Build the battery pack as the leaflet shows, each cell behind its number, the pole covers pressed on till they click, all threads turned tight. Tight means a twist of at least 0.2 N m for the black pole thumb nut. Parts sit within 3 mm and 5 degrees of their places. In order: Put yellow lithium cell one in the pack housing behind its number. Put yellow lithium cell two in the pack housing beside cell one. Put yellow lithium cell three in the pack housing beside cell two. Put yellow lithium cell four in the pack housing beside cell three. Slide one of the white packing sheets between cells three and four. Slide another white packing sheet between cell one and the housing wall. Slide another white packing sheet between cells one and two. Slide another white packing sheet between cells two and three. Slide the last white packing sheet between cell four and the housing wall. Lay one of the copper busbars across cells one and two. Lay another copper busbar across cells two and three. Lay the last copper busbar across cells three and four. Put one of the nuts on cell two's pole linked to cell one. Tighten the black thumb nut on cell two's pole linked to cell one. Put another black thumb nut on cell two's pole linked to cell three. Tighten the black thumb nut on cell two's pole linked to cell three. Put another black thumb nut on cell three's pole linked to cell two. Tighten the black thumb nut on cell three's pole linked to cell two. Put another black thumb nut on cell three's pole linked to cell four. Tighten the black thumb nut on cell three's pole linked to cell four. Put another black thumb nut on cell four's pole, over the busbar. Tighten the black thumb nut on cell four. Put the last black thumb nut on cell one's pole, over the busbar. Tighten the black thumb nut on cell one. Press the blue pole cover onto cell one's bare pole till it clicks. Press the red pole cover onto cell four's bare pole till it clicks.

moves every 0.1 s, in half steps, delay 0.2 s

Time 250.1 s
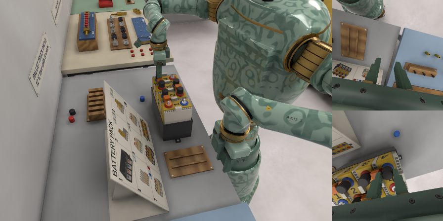C543 R493648463500600501499499600025e487598535 L542645345500600500524500403032e605577312

R498500499497618500500
R498500499499618502500
R498500499499618502500
R500500500497618500500
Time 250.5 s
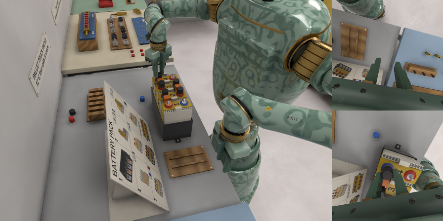C543 R493648463500600500570500571025e488603535 L542645345500600500524500403032e605577312

R500500500497612500500
R500500500500570500500
R502500501500524500500
hold
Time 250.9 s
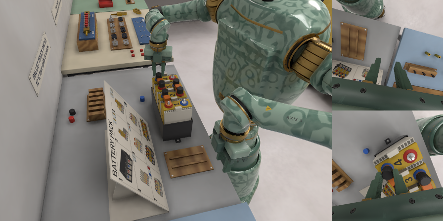C543 R493648463500600500599500485025e489610534 L541645345500600500524500403032e605577312

hold
R501500498500450500510
R501500498500400500508
R500500500500382500500
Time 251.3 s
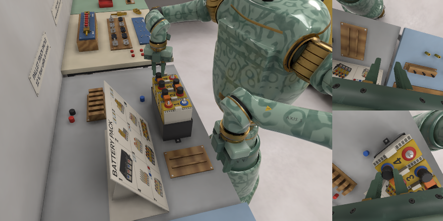C543 R493648463500600500599500485028e489610534 L541645345500600500524500403032e604577312

R500498500502382501500
R500498500499382502500
R500498500500380500500
R500498500500380500500
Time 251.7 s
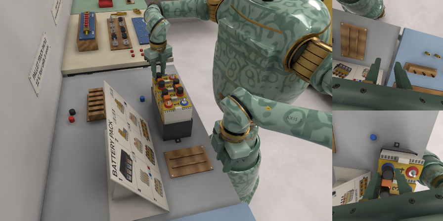C543 R493648463500600500574500567033e488604534 L541645345500600500524500403032e604577312

R500498500500382500500
R502500501500382500500
R502500501500382500500
R500498500499382502500
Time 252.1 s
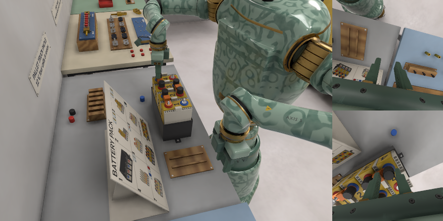C543 R493648463501600500494500600033e487598535 L541645345500600500524500403032e604577312

R500498500499382502500
R500498500502382501500
R500498500502382501500
R500498500500382500500
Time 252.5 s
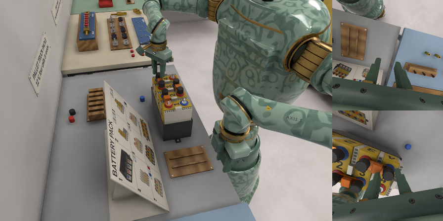C543 R493648463500600500418500558033e486593535 L541645345500600500524500403032e604577312

R500500500500382500500
R500500500500380500500
R503498500500380500500
R500498500502382501500
